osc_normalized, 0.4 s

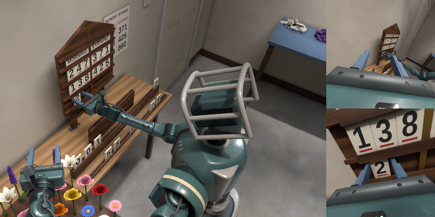R 734 -114 238, 100 0 -1, 0 -100 -1, 58. L 461 334 479, 67 -74 -3, -74 -67 0, 62. Base. Camera -33 686 1212, 27 -68 -68, -87 -47 13

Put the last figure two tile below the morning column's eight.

[-0.028, -0.311, 0.008, -0.014, -0.003, -0.172, -0.05, 0.000, 0.000, 0.000, 0.000, 0.000, 0.000, -0.13, 0.000, 0.000, 0.000]
